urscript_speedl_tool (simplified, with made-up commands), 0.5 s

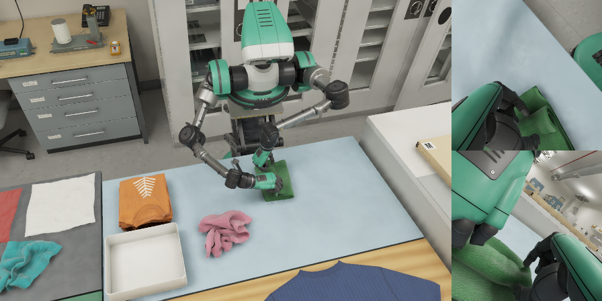R 203 1226 981, 49 87 8, 86 -50 14, 18, tips 15 24 124, 16 70 125, 7 44 74, -10 40 66, -22 39 59. L 180 1228 1117, 50 86 13, 83 -52 21, 18, tips 14 -24 125, 15 -70 125, 7 -43 74, -10 -40 66, -21 -39 60. Base. Camera 2077, 0 71 70, 100 1 0

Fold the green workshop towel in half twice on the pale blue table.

right: speedl(in_tool([0.009, 0.027, -0.040, 0.25, 0.02, 0.01]), a=5)
right: rq_move(193)
right: set_thumb([0.000, -0.006, 0.000])
right: set_index([-0.001, 0.007, 0.000])
right: set_middle([0.000, 0.000, 0.000])
right: set_ring([0.000, 0.000, 0.000])
right: set_little([0.000, 0.000, 0.000])
left: speedl(in_tool([-0.005, 0.029, -0.036, 0.31, 0.00, 0.00]), a=5)
left: rq_move(197)
left: set_thumb([0.002, 0.005, 0.000])
left: set_index([0.001, -0.005, 0.000])
left: set_middle([0.000, 0.000, 0.000])
left: set_ring([0.000, 0.000, 0.000])
left: set_little([0.000, 0.000, 0.000])
set_base([0.000, 0.000, 0.000])
